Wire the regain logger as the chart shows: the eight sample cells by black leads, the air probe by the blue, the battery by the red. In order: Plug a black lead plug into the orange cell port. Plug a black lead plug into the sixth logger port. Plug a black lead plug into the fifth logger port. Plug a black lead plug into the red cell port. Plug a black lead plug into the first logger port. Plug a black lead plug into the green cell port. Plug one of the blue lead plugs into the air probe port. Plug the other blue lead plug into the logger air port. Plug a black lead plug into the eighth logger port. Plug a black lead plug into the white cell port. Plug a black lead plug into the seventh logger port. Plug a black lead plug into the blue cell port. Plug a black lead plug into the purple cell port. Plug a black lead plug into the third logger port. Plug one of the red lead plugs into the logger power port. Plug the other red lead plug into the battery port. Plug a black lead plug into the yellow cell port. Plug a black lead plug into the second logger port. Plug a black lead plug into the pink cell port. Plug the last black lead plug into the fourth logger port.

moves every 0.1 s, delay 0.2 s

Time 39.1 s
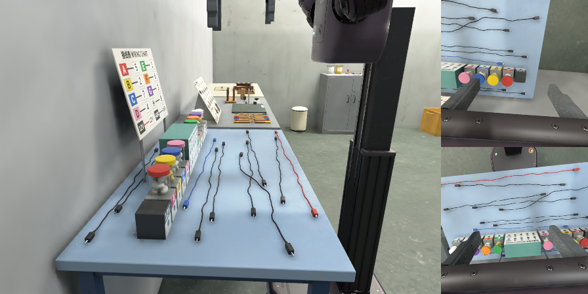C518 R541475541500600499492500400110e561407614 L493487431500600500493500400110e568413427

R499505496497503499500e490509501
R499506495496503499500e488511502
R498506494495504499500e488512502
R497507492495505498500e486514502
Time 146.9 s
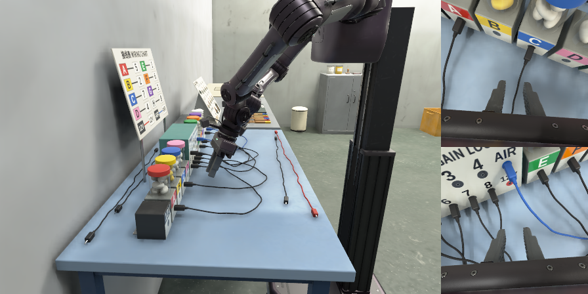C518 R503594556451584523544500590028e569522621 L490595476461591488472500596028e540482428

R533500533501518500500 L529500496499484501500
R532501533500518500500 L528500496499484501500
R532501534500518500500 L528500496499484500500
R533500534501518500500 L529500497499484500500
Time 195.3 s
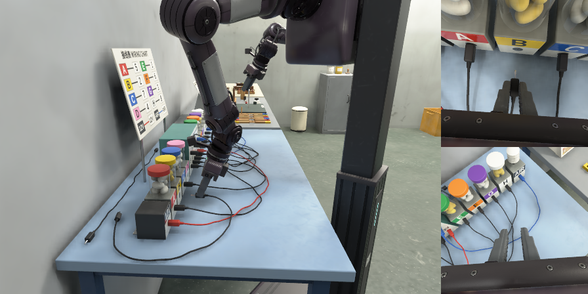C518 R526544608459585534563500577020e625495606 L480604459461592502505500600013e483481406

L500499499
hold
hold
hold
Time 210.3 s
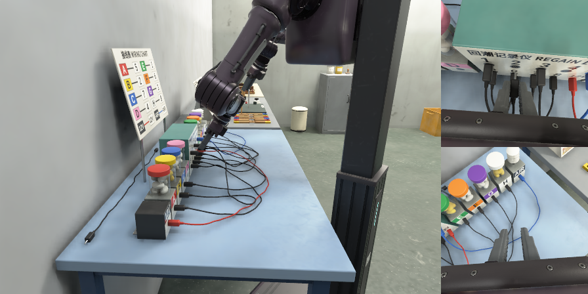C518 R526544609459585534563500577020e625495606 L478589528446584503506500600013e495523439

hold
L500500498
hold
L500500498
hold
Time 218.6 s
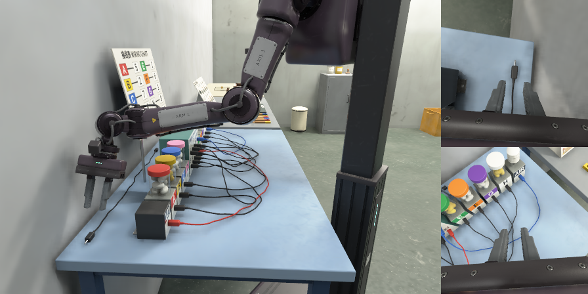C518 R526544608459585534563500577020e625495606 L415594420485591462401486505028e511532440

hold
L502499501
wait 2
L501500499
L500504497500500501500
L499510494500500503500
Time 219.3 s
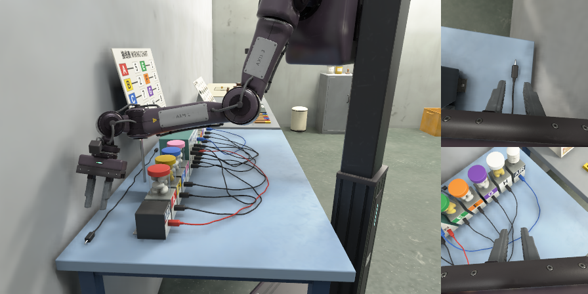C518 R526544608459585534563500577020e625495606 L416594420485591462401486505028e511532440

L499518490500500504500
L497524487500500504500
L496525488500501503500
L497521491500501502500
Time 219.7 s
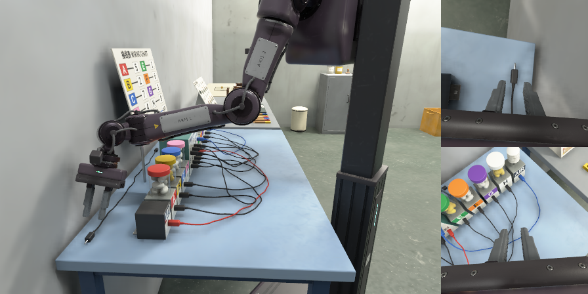C518 R526544608459585534563500577020e625495606 L414602416481590462402481505028e511532442

L498514494
L499508496
L500503498
hold
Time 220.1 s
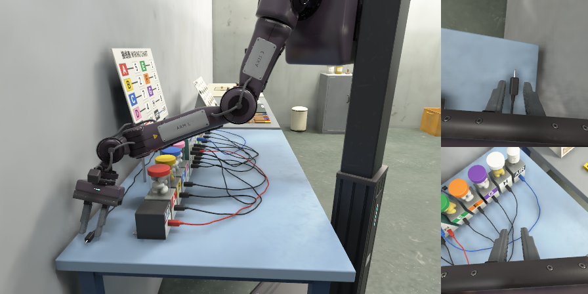C518 R526544608459585534563500577020e625495606 L413610413479590462402480506028e508532444

hold
L502499500500500500472
hold
hold
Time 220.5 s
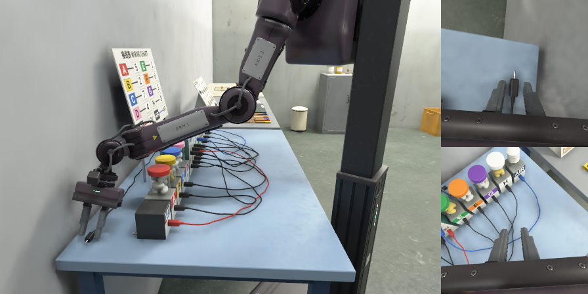C518 R526544608459585534563500577020e625495606 L413610413479590462402479506028e508532444

hold
hold
hold
hold
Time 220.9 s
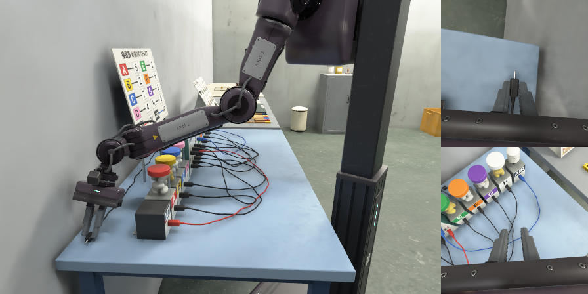C518 R526544608459585534563500577020e625495606 L413609413479590462402479506014e508532444

hold
L501495500
L501489500e501501502
L500481499e503501500
L501474498499501500500e504500494
L501471495497503499500e505500490
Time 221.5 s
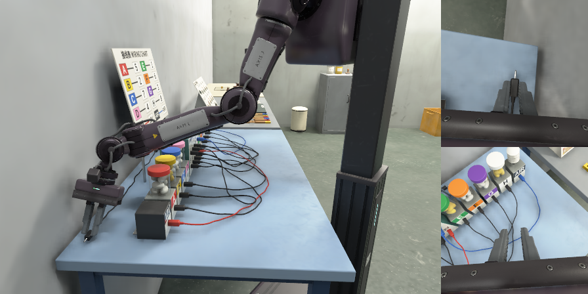C518 R526544608459585534563500577020e625495606 L413606413479590462402479506013e510532443

L500472494496505499500e504499488
L500475493495507499500
L500476493494508499500
L500477493494508499500
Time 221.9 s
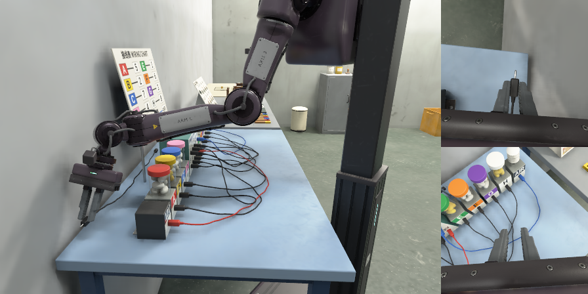C518 R526544608459585534563500577020e625495606 L413594411477588459403481513013e513532438

L500477492493508499500
L500477492493508500500
L499477492494508501500
L499477493494508501500
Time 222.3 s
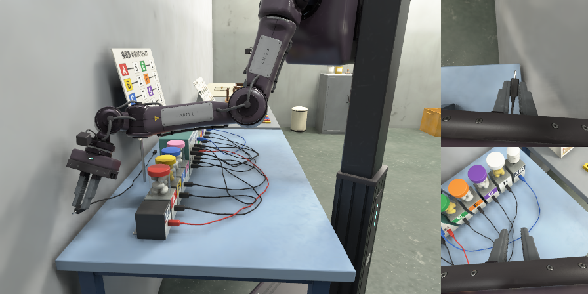C518 R526544608459585534563500577020e625495606 L412584408473584453405484527013e515531430

L499476493493508501500
L499475492493508502500
L499473491494507503500
L499468490493506505500e506494485
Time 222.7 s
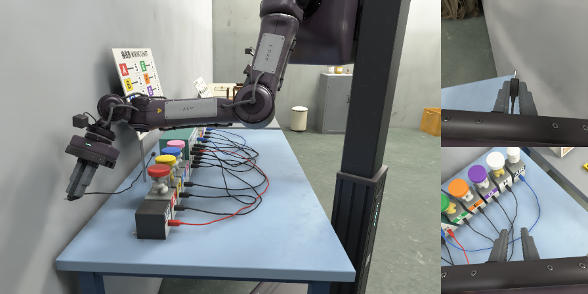C518 R526544608459585534563500577020e625495606 L411574405465579449409486540013e519529422

L498463488492505506500
L497458486492504508500
L497454485491504509500
L497451485491504510500
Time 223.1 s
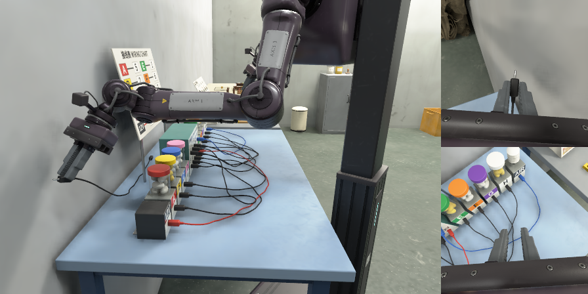C518 R526544608459585534563500577020e625495606 L410559400455570444415484550013e522525414

L497451485491504510500
L497451485492503510500e503488485
L497451485492503511500e504491489
L497451485492504511500
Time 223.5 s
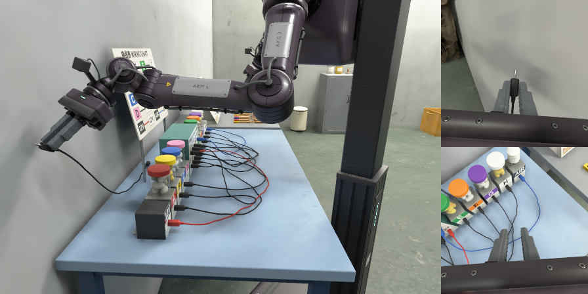C518 R526544608459585534563500577020e625495606 L408538393442554439421479557013e524519405

L497450485492504511500
L498450486492504511500
L498450486492504511500
L499452487493504510500e504502501
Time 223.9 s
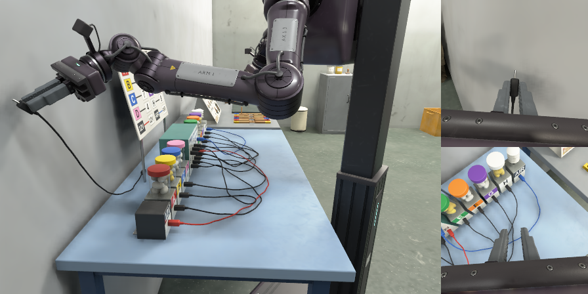C518 R526544608459585534563500577020e625495606 L406516387430536438429474565013e528516401

L501455488493504507500
L503458490493504504500
L505462492493503500500
L507464493492502497500
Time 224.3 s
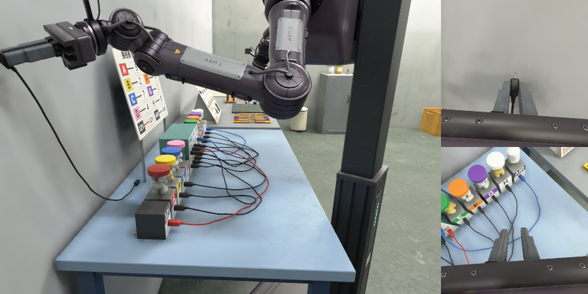C518 R526544608459585534563500577020e625495606 L405495381423520439436473572013e529517402

L507466493492501495500
L507468493493501495500
L508469494493502495500
L507473495494502495500
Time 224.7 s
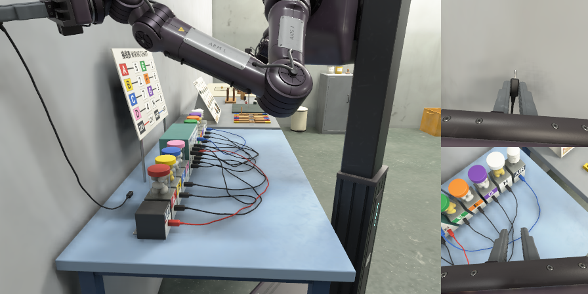C518 R526544608459585534563500577020e625495606 L407480378422517439437485576013e527515401

L506478496495501497500
L505485498497500498500
L503491498498500499500
L502495499
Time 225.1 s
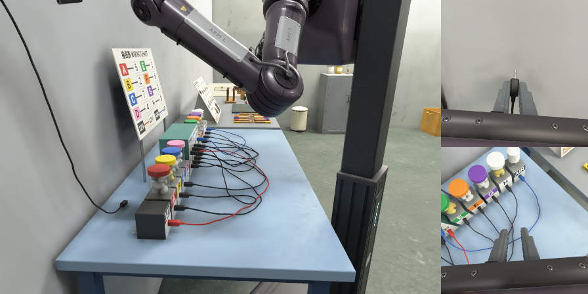C518 R526544608459585534563500577020e625495606 L409470376422517439438496578013e523516402

L502497500500500500500
hold
hold
hold
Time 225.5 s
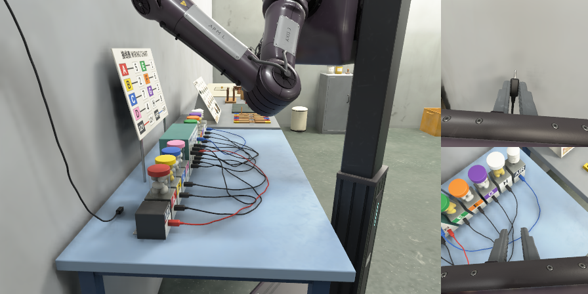C518 R526544608459585534563500577020e625495606 L410468376422517439438497578013e522516402

hold
L503499500
hold
hold
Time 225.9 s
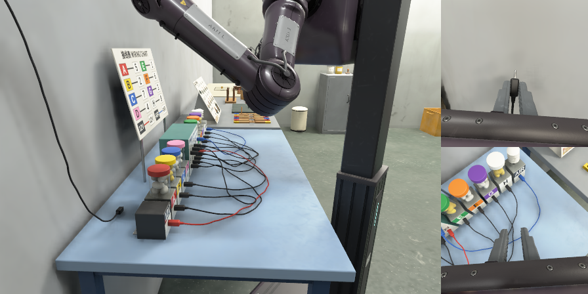C518 R526544608459585534563500577020e625495606 L410468376422517439438497578013e522516402

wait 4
Le504493492
L503500500e507492490
L507507500500501499500e509500498
L512516500501502498500
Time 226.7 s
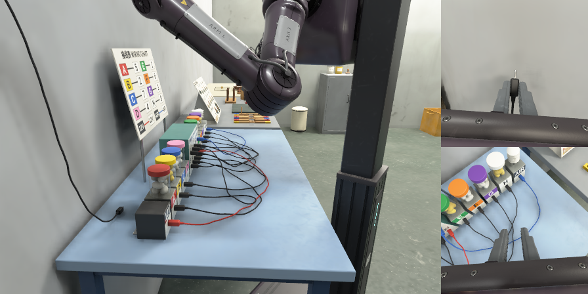C518 R526544608459585534563500577020e625495606 L410468376422517439438497578013e524514400

L519528501502503497500
L525539501502503497500
L528544501502504496500
L529545501502504495500
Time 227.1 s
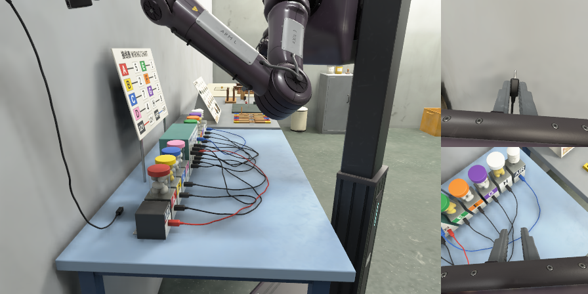C518 R526544608459585534563500577020e625495606 L416478376421521442441498580013e535521406

L529546502503504496500e538515528
L528547501503504496500e538510528
L528547501502505495500e538504525
L528547501502505495500e537499522
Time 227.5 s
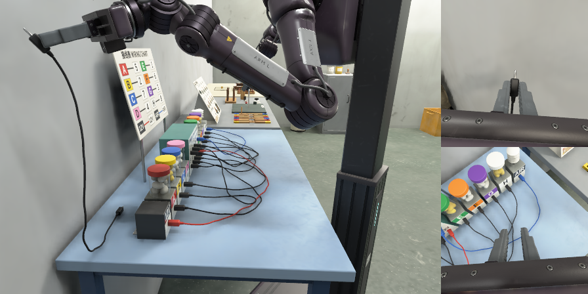C518 R526544608459585534563500577020e625495606 L428499377419528448445498584013e553528418

L528546502503504495500e535497521
L528544503503504494500e531494518
L528543504504505492500e528492514
L528542505505504491500
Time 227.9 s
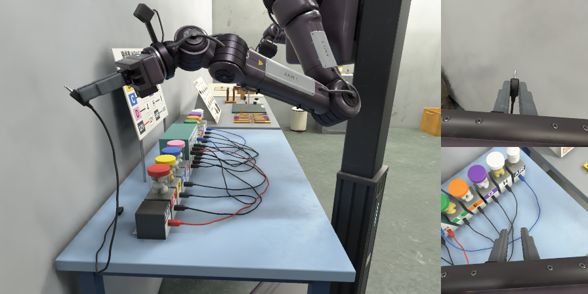C518 R526544608459585534563500577020e625495606 L440520378418536455451499587013e569526428

L528540507505504490500
L528538509505505488500
L529535510506505486500
L529534512507505485500
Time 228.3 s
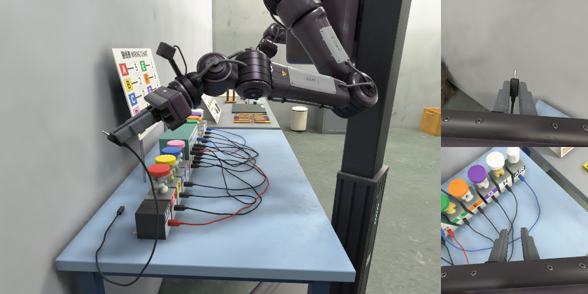C518 R526544609459585534563500577020e625495606 L452539381422550463457500590013e579522431

L528533514507505484500e507491492
L529531514507505483500e504493490
L529530514507504483500e500496490
L529530514507504483500e498498490
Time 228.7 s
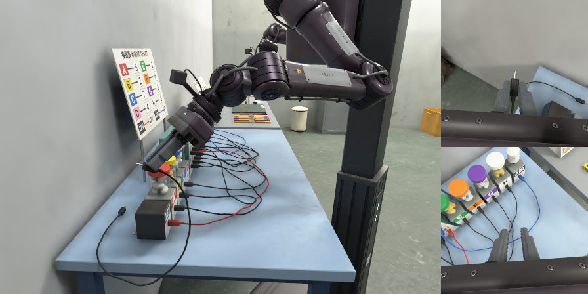C518 R526544609459585534563500577020e625495606 L465554387434570474464500593013e583517428

L530530515506505483500e497496487
L529529515505505483500e497495486
L527528518505505484500e495496488
L524525521504505486500e497496489
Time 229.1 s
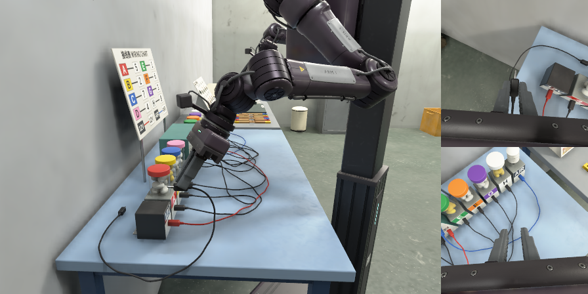C518 R526544609459585534563500577020e625495606 L478567393453587486471500596013e583516424

L518521527503505489500e499496492
L512518534502505492500
L506513540501505495500
L501510546501504498500
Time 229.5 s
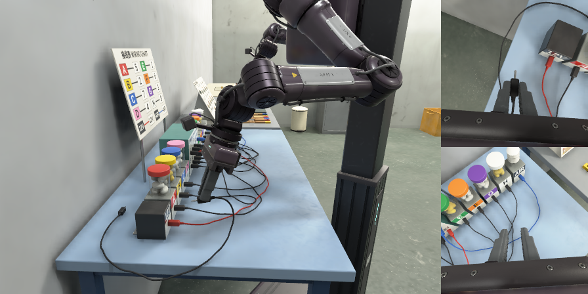C518 R526544608459585534563500577020e625495606 L488578404470595493479500598013e583514422

L497508550501504501500
L494506552500505503500e510495507
L494505552500505503500e509490496
L494506552500504503500
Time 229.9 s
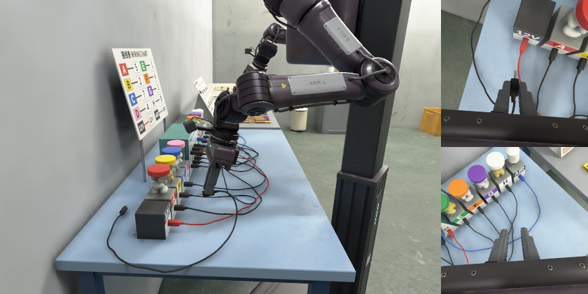C518 R526544609459585534563500577020e625495606 L487583426471596496485500599013e585515427

L493506552500504503500
L494506552500505503500
L494506552500505502500
L495506552500504502500
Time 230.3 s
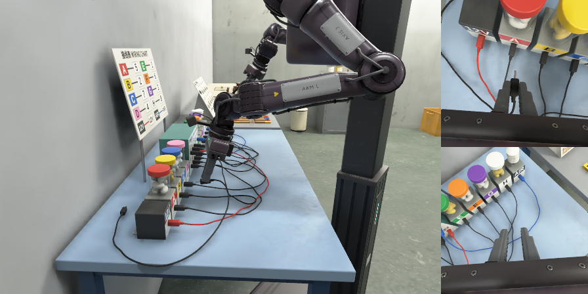C518 R526544609459585534563500577020e625495606 L484585450468595498492500600013e581512416

L494506553501504503500
L495507552501504502500
L495506553500504502500e432522509
L495507550500504502500e442521519
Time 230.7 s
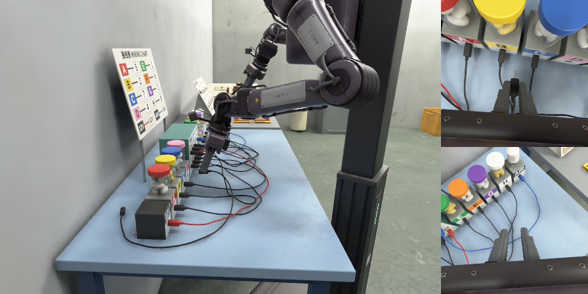C518 R526544608459585534563500577020e625495606 L482588473464593500499500600013e549518403

L495511542500504502500e460518524
L495515532501503501500
L495521520501502501500
L496524510
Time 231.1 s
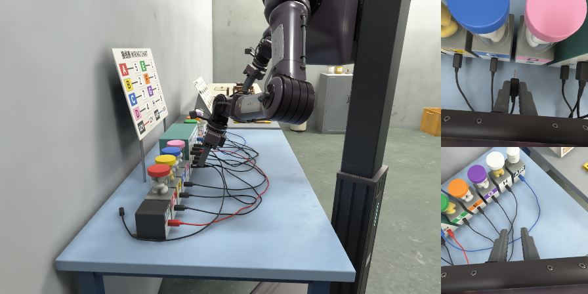C518 R526544609459585534563500577020e625495606 L479593494461592501505501600013e530526413

L496521503
L497514500
L499506499
L501501500
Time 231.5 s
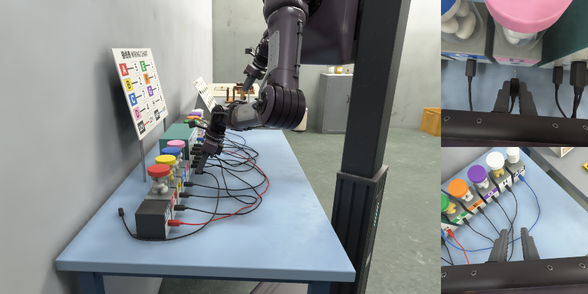C518 R526544609459585534563500577020e625495606 L476603498461592502506500600013e531529417

hold
L500500499
hold
hold
L498500499
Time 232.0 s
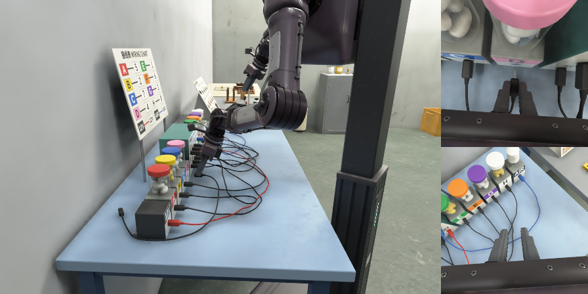C518 R526544609459585534563500577020e625495606 L476604498461592502506500600013e532529418

L496500499
L495499499
L495499499
L495500500
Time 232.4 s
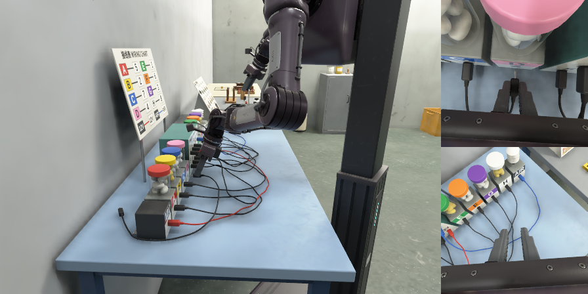C518 R526544609459585534563500577020e625495606 L475604498461592502506500600013e532529418

L495499500
L495499500
L493500500
L493500500
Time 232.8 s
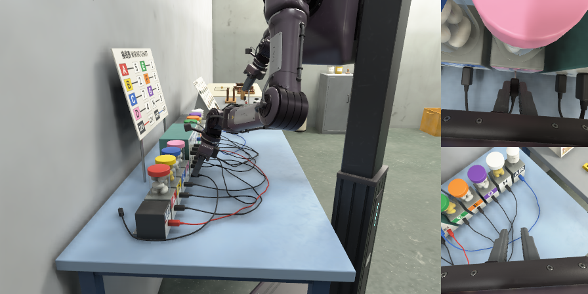C518 R526544609459585534563500577020e625495606 L473604498461592502506500600013e532530419

L493500499
L492500499
L491500500
L489500500
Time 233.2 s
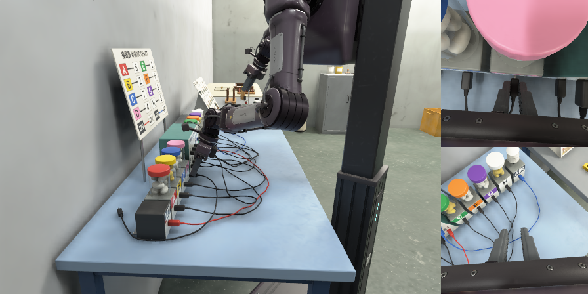C518 R527544609459585534563500577020e625495606 L471604498462592502507500600013e533530420

L489500500
L491500500
L492500500
L493500499
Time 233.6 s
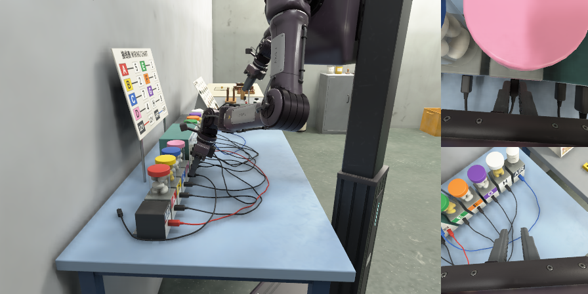C518 R527544609459585534563500577020e625495606 L470604498462593502507501600013e533531421

L495500499
L497500499
L499500499
L501500499
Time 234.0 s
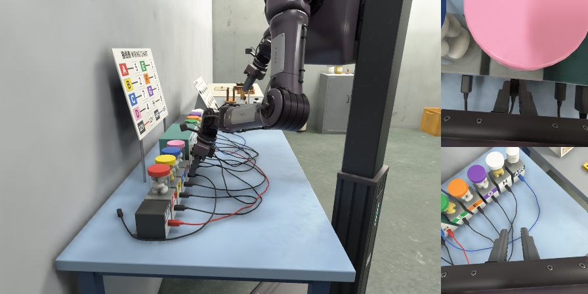C518 R526544609459585534563500577020e625495606 L470604498462592502507500600013e533531421

L503500499
hold
L503500499
hold
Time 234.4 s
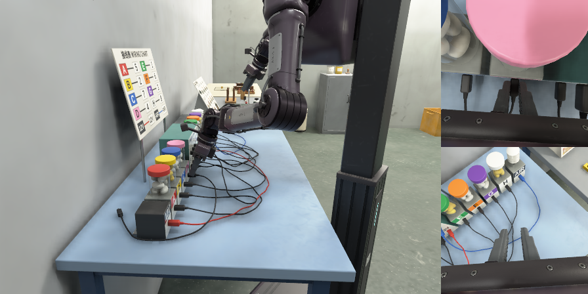C518 R526544609459585534563500577020e625495606 L470604498460592503506500600013e532530420

hold
L503500499500500499514
L503500499500500499512
hold
hold
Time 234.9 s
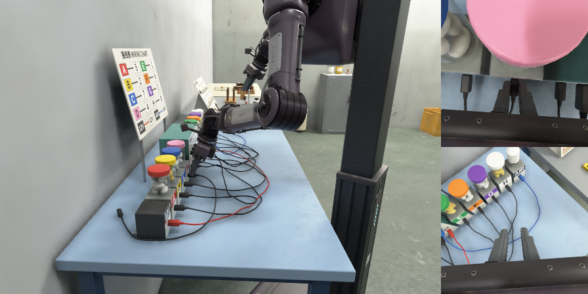C518 R526544609459585534563500577020e625495606 L470604498461592503506500600013e532530420

hold
hold
L500499499e502502503
L502494499e502501500
